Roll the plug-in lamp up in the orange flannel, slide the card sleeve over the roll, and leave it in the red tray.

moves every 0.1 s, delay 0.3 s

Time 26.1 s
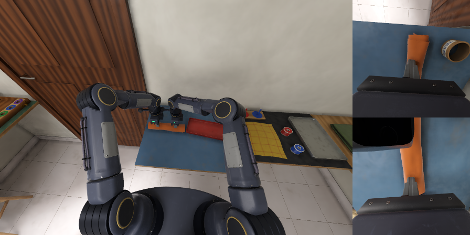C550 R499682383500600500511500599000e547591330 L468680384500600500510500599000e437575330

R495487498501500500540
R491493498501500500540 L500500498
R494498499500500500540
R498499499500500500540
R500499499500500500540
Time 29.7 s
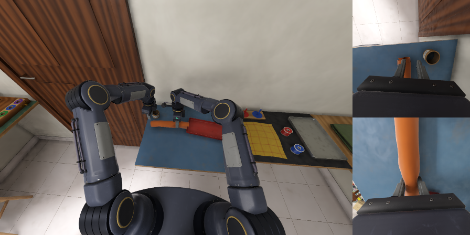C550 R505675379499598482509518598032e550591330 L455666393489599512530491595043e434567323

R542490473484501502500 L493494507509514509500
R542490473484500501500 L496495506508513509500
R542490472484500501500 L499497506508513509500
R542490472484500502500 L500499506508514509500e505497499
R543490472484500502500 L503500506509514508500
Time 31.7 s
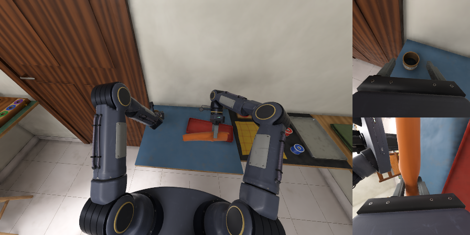C550 R554661347492567426507574566032e583590323 L462676407487558580599500516085e448573329

hold
hold
hold
L498498499
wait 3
L500506504
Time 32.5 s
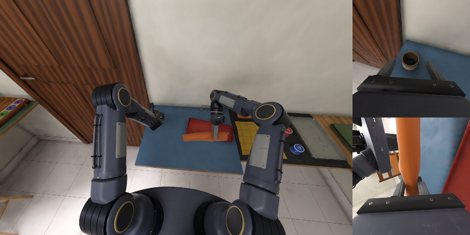C550 R554661347492567426507574566032e583590323 L462676407487557581599500516085e448573329

L499512510
L498515512
L497515511
L498515511
L498513511
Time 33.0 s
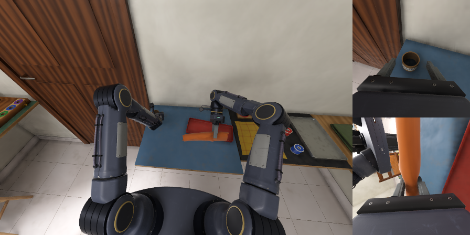C550 R554661347492567426507574566032e583590323 L462680411487558581599500516085e448577332

L499508506
hold
hold
L500498499500500500465
hold
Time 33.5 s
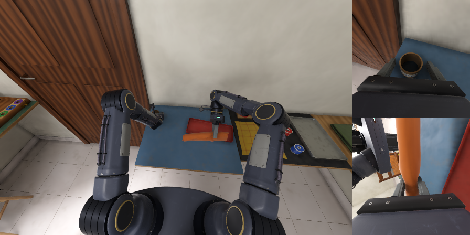C550 R554661347492567426507574566032e583590323 L461686415487558581599500516085e449583335

hold
hold
hold
hold
hold
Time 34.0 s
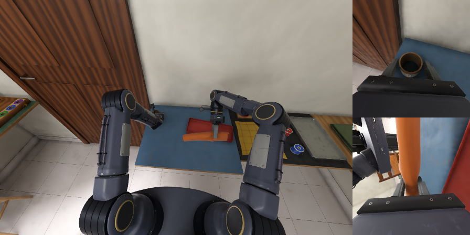C550 R554661347492567426507574566032e583590323 L461686415487558581599500516053e449583335

hold
L500485496499498493500
L501471493496496487500
L501468490495495485500
L504472487495496484500
L505477482495496484500
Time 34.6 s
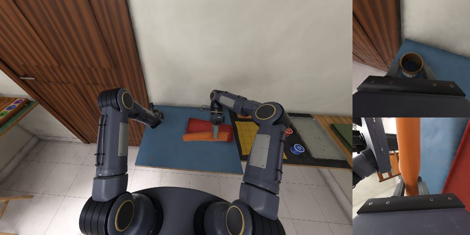C550 R554661347492567426507574566032e583590323 L461680414490561579598491519053e445577332

L507482477495495484500
L509488473494495484500
L512492469494495483500
L512496466495495484500
L512497465495496484500
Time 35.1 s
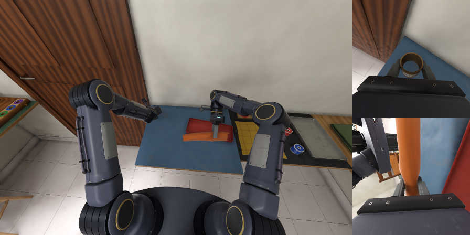C550 R554661347492567426507574566032e583590323 L465668402505570571588463531053e436565322

L513496465495496483500
L513496466495495483500
L513497466494495484500
L513497465494496484500
L513496465495496483500
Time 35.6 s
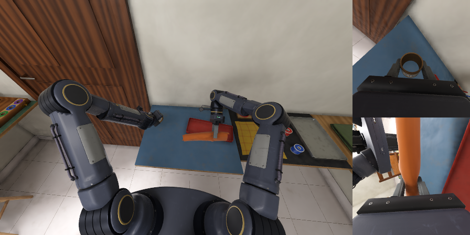C550 R554661347492567426507574566032e583590323 L472667383521572566569441543053e422563315

L513496465495495483500
L513496465495495484500e466519491
L513496465495496484500e461529492
L513496466495496483500e460535492
L514495466495495483500e461543493
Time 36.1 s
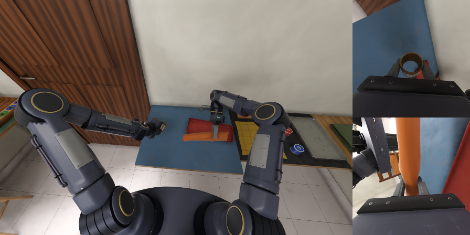C550 R554661348492567426507574566032e583590324 L479665364537570561544429555053e406568309

L515496470495495483500e464550495
L517497475495495483500e470557498
L522498482495496483500e481558504
L526499489495496483500e490557509
L529501497495495484500e499564514
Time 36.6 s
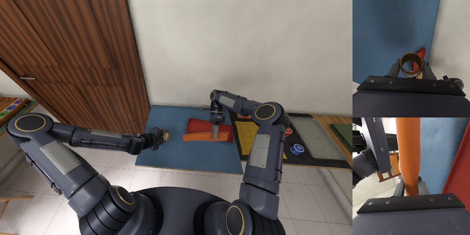C550 R554661348492567426507574566032e583590324 L487663350551563559518425564053e387592306

Re500502501 L529502502495495485500e505564514
L519501502497497490500e505539508
Le502513502
L501499499
hold
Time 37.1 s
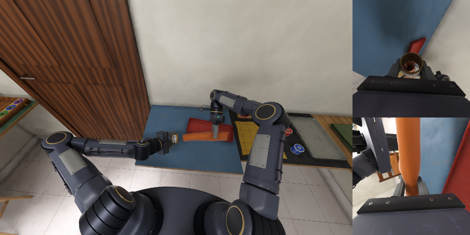C550 R554661348492567426507574566032e583590323 L500663348562552559493430571053e386621311

L501500499
L503503501
L507506504500501499500
L509508506
L508507505
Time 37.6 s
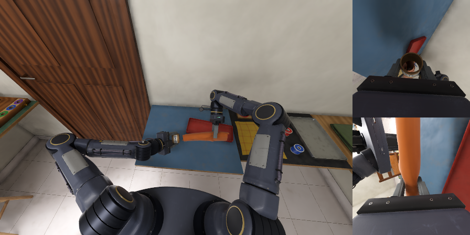C550 R554661348492567426507574566032e583590324 L501664349562552559492429570053e387622312

L505504502
hold
hold
hold
L502502501500505493500e490523483
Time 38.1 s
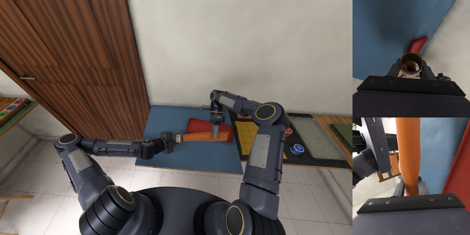C550 R554661348492567426507574566032e583590324 L504667351563551558492429570053e389626315

L503505503501509487500e483541469
L503505504501511484500e486540467
L505503503501511484500e491529475
L507500502502509486500e497519486
L509499500502507489500e502512496
L507495496e503507499
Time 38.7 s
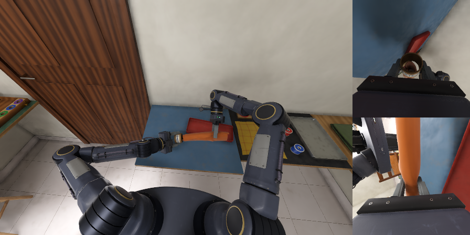C550 R554661348492567426507574566032e583590324 L505669353578538549489431571053e384642302

L504492494500499502500e503508499
L504492494499494509500e509514503
L505495496499490514500e516516513
L506496498499489516500e522511524
L506496499499489515500
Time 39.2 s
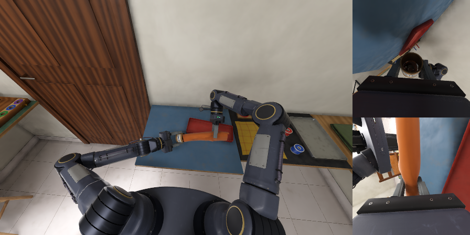C550 R554661348492567426507574566032e583590324 L509667351583532546487431571053e386648301

L507496499499492512500
L509496499499495508500
L512497499500497504500
L514498499e517497516
L515498499e515496514
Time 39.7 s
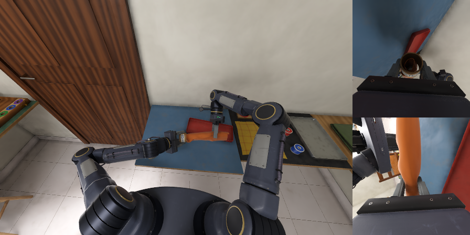C550 R554661348492567426507574566032e583590323 L512665351565550557492430571053e398649315

L514497499
L509498499
hold
hold
hold
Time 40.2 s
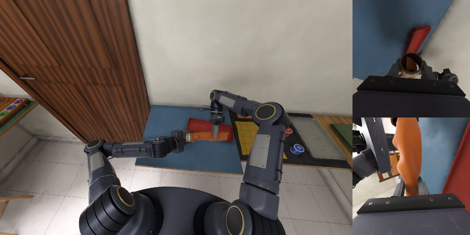C550 R554661348492567426507574566032e583590323 L519664351563551558492430571053e406649322

L493501499
L486502499
L483502498
L483502498
L483503499
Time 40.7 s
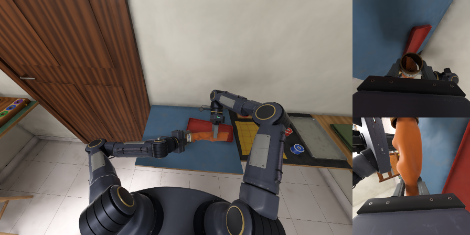C550 R554661348492567426507574566032e583590323 L516665351563551558492430571053e402649319

L483503499
L483502498
L484501497
L486500494
L489499492
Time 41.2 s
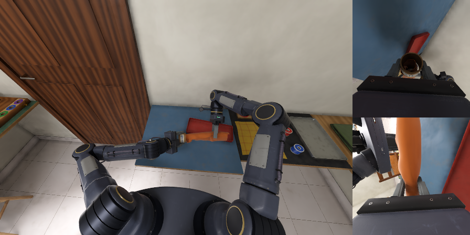C550 R554661348492567426507574566032e583590324 L508667351563551558492430571053e393646311

L493499494
hold
hold
hold
hold
